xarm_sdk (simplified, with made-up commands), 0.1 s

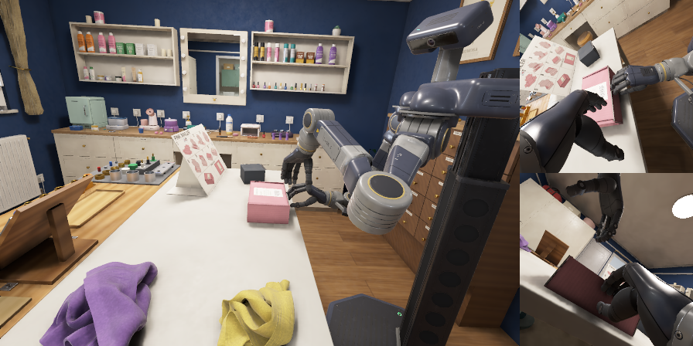R 443 92 845, 80 38 -47, 42 20 88, 20, tips 15 29 125, 21 64 125, 4 65 125, -13 65 122, -28 67 109. L 388 199 964, -10 10 -99, -71 69 14, 90, tips 15 6 124, 21 -99 125, 4 -100 126, -12 -100 122, -28 -99 105. Base. Camera 192 953 1251, 40 -86 -32, -90 -43 5
right.set_servo_cartesian([443.2, 91.8, 844.8, 117.9, -0.1, 115.7])
right.set_gripper_position(180)
right.move_thumb(14.5, 28.9, 124.6)
right.move_index(21.1, 63.9, 125.0)
right.move_middle(4.0, 64.5, 125.2)
right.move_ring(-12.7, 64.7, 121.7)
right.move_little(-27.6, 67.2, 109.4)
left.set_servo_cartesian([387.6, 199.1, 964.0, 172.0, 0.1, -134.4])
left.set_gripper_position(796)
left.move_thumb(15.2, 5.6, 124.3)
left.move_index(20.6, -99.0, 125.4)
left.move_middle(3.8, -99.6, 125.6)
left.move_ring(-12.4, -99.7, 121.8)
left.move_little(-27.8, -98.8, 105.3)
base.move(0.0, 0.0, 0.0)

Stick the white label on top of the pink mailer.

right.set_servo_cartesian([439.2, 89.6, 847.1, 117.9, -0.1, 115.7])
right.set_gripper_position(196)
right.move_thumb(14.6, 26.9, 124.6)
right.move_index(21.1, 66.5, 125.0)
right.move_middle(4.0, 66.8, 125.2)
right.move_ring(-12.7, 67.2, 121.7)
right.move_little(-27.6, 69.3, 109.4)
left.set_servo_cartesian([385.0, 204.8, 969.6, 172.0, 0.1, -134.4])
left.set_gripper_position(798)
left.move_thumb(15.3, 5.6, 124.3)
left.move_index(20.6, -99.3, 125.4)
left.move_middle(3.7, -100.2, 125.6)
left.move_little(-27.8, -99.9, 104.6)
base.move(-0.1, 0.0, 0.0)
